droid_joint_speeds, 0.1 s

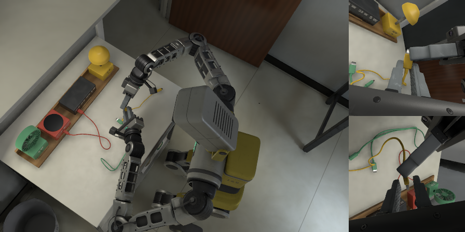R joints 76 57 -65 116 -82 68 61, 438 -118 202, 22 59 -78, 2 79 61, 25. L joints 60 30 -73 121 -148 38 -97, 418 -101 188, 44 -85 -31, -50 -51 70, 15. Torso joints 330. Base. Camera 214 473 1516, 0 -42 -91, -96 -27 12

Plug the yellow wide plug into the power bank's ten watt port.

[0.04, 0.04, 0.04, -0.01, 0.07, 0.05, -0.03, 0.77, 0.00, 0.00, 0.00, 0.00, 0.00, 0.00, 0.00, 1.00, 0.000, 0.000, 0.000, 0.00]
